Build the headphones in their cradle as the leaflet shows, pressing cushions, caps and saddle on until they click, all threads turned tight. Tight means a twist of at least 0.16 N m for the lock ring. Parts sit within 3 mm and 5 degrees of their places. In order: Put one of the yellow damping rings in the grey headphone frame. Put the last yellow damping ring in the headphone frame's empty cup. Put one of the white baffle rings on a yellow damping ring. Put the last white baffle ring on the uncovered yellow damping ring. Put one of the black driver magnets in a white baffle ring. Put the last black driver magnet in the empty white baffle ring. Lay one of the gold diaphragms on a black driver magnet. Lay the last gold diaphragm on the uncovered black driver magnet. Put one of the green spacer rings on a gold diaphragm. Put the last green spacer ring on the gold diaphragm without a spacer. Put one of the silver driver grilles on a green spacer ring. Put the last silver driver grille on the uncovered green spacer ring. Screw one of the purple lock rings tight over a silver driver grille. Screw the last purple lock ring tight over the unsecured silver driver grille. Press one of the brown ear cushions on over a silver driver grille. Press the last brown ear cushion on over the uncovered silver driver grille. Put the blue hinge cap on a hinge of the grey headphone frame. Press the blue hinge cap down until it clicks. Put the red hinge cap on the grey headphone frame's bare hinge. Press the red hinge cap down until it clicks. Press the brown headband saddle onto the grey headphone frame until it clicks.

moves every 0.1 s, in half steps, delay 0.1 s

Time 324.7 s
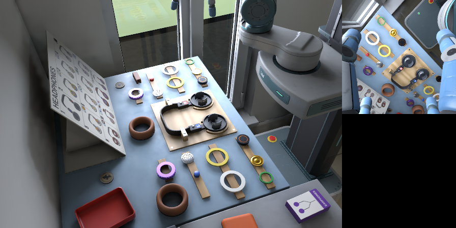C544 R521608496500600500531500405160t500407658i593500658m500593658r407500658e586552495

hold
Re504500508
Re512500520
Re517500528
Re517500528
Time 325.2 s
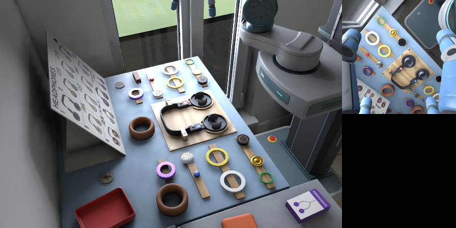C544 R521608496500600500531500405160t500407658i593500658m500593658r407500658e587552497

Re515500524
Re514502522
Re514502520
hold
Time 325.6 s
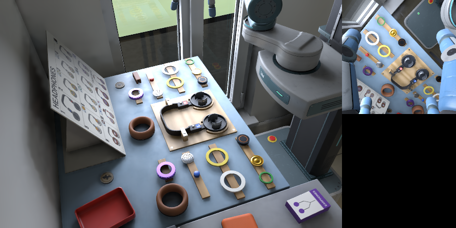C544 R521608496500600500531500405160t500407658i593500658m500593658r407500658e590552503

Re508502512
hold
R502504490500502500500t500511500i490500500m500490500r510500500e504506494
R503516468500508500500t500512500i488500500m500488500r512500500e505514470
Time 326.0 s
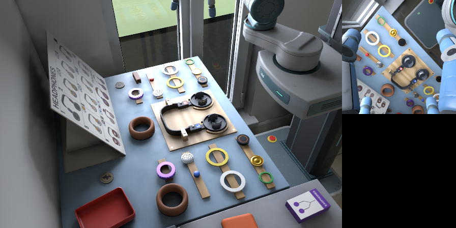C544 R521608496500600500531500405160t500407658i593500658m500593658r407500658e592552506

R505530440500514500500t500511500i489500500m500489500r511500500e505518464
R508542418500518500500t500510499i490500499m500490499r510500499e501518472
R508552408500520500500t500511500i489500500m500490500r511500500e492512488
R508556404500522500500t500511500i489500500m500489500r511500500e482508494
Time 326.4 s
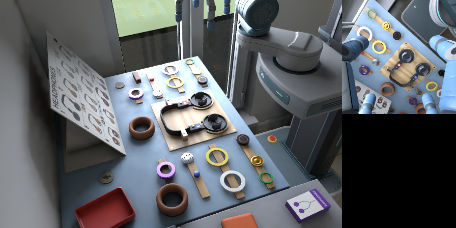C544 R522616483500600500521500402136t500423658i578500658m500578658r422500658e592555500

R508556402500522500500t500512500i489500500m500489500r511500500e476504489
R508556402500522500500t500511500i489500500m500489500r511500500e472500481
R508558402500522500500t500511500i489500500m500489500r511500500
R508558402498522500500t500505500i489500500m500489500r511500500
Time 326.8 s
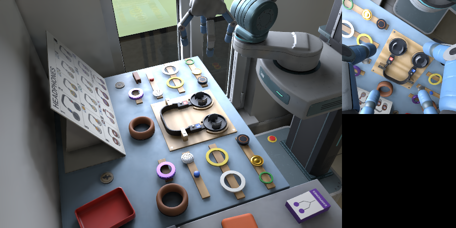C544 R524628462500600501504501400109t500438658i565500658m500565658r435500658e587556498

R508556402498522500500t500505500i496500500m500491500r504500500
R508556402498522500500t500504500i495500500m500495500r505500500
R508556402498522500500t500503500i496500500m500497500r504500500
R508556402498522500500t500511498i482500497m500484497r518500497
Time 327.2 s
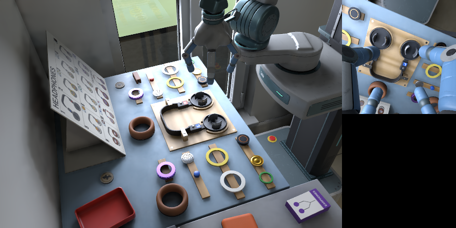C544 R526640442500600501488501401093t500444658i558500658m500556658r442500658e578554488

R508556402496522502500t500504499i495500499m500494499r505500499
R508556402496522502500t500499500i502500500m500502500r498500500
R508556402498522500500i507500501r493500501
R508556400498522500500
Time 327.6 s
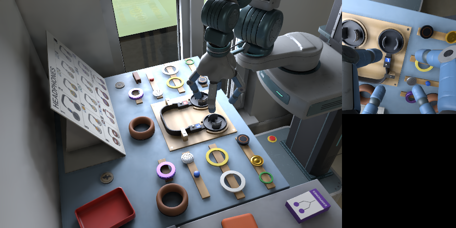C544 R527652421500600501472501404084t500448657i552500657m500551657r448500657e568550471

R506562406498522500500
R506572416498518500500t500499500
R503578436498514500500
R503576462
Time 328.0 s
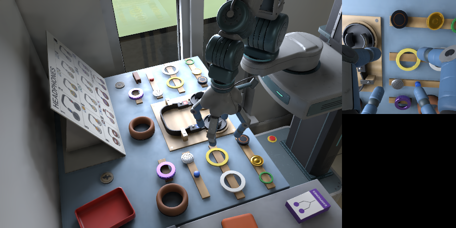C544 R529666403500600501459502409090t500446657i554500657m500554657r446500657e559550448

R502558484496502502500
R500530496
hold
hold
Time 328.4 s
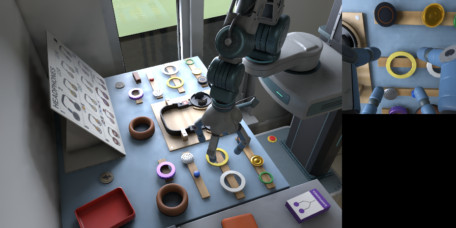C544 R529676399500600500457500410090t500446657i554500657m500555657r446500657e553554436

hold
R498504500
R498508498
R498512498
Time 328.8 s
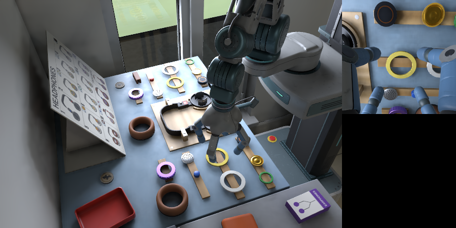C544 R529676399500600500457500410090t500446657i554500657m500555657r446500657e553554436

R498512498
R498512498
R498510498
R498510498
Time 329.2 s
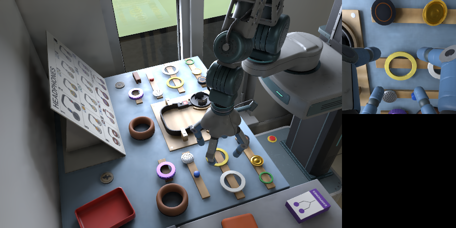C544 R529679399500600500457500410090t500446657i554500657m500555657r446500657e552555434

R498512498
R498512498
R500512500
R500510500
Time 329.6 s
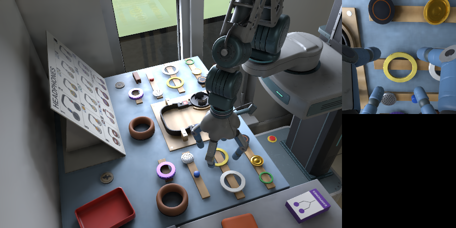C544 R528681398500600500457500410090t500446657i554500657m500555657r446500657e550556432

R498510498
R498512498
R500512500
R500512500
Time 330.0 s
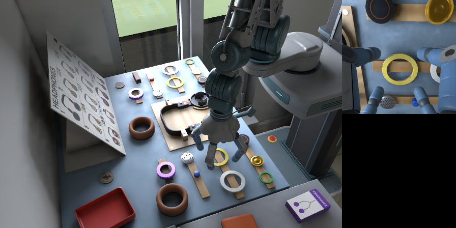C544 R528684398500600500457500410090t500446657i554500657m500555657r446500657e549557430

R500510500
R498512500
R500512500
R500512500
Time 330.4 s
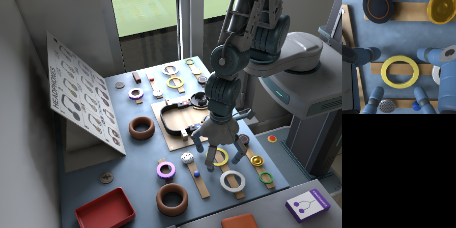C544 R528686398500600500457500410090t500446657i554500657m500555657r446500657e548558428

R500510500
R500510500
R500500500
hold
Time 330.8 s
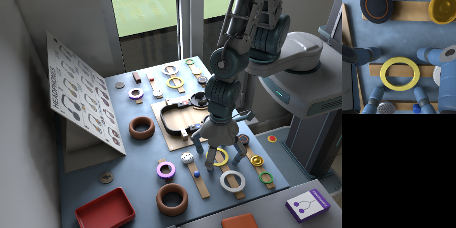C544 R528688398500600500457500410090t500445657i554500657m500554657r446500657e547559427

hold
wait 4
Rt500506500i494500500m500494500r506500500
Rt500512500i488500500m500488500r512500500
Rt500512500i488500500m500488500r512500500
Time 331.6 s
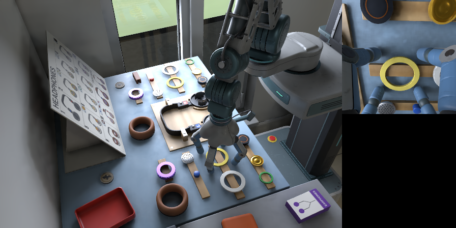C544 R528688398500600500457500410085t500448657i552500657m500552658r448500658e547559427

Rt500511500i488500500m500488500r511500500
Rt500503499i495500499m500495499r505500499
Rt500505499i491500498m500491498r509500498
Rt500507497i488500496m500487496r513500496
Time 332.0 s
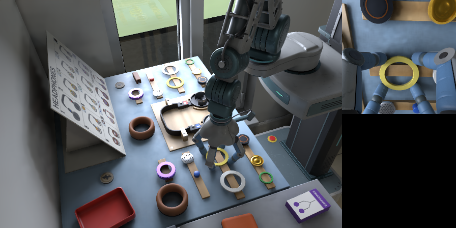C544 R528687398500600500457500410066t500458657i543500658m500543658r457500658e547559427

Rt500507498r512500497
R500500500i489500497
Rm500489497
Ri490500498
hold
R500488500
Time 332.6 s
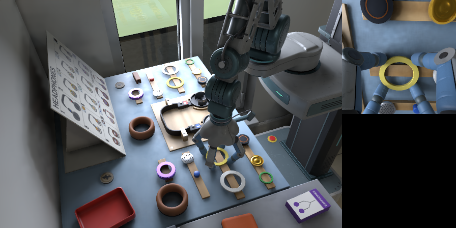C544 R528688398500600500457500410064t500459657i541500657m500542657r458500657e547559427

R500466500
R500446508
R500436518
R501444540
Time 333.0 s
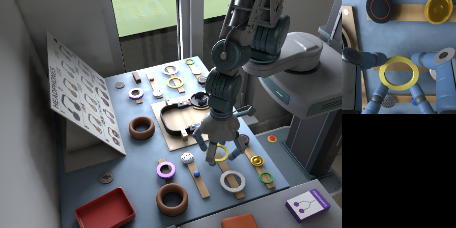C544 R528681399500600500457499410064t500459657i542500657m500542657r458500657e550556432

R505464566
R506484588502502498500e512486580
R504496598e500492590
R504502600500502500500e492496596
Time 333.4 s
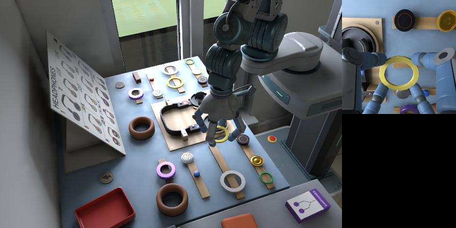C544 R529673411500600500456500410064t500459657i541500657m500542657r459500657e555551448

R504506596500502500500e490500592
R506516578e489504566
R503530548e483510526
R502528522
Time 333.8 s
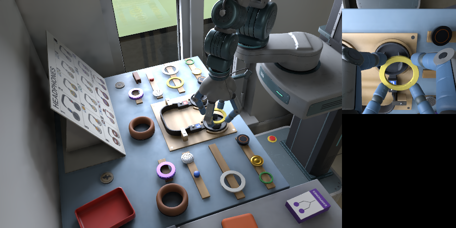C544 R530674431499600500455500411064t500459657i541500657m500542657r459500657e554551466

R500514508
hold
R500500500
hold
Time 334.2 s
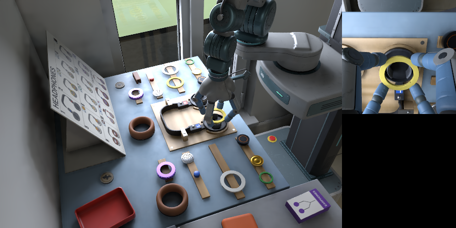C544 R530678434500600500455500411064t500459657i541500657m500542657r459500657e552552466

hold
hold
R500510500
R498520500
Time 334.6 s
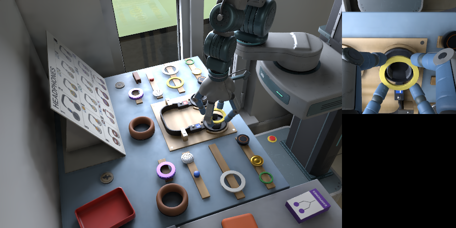C544 R530678433500600500455500411064t500459657i540500657m500542657r459500657e552552465

R498524500i492499498m499489497r511499497
R500520498t500505499i494499498m499492498r508499498e488512490
R500512498t500502499i498500499m500497499r503500499e494508500
R500504502t500499500i501500500m500501500r499500500e498502500
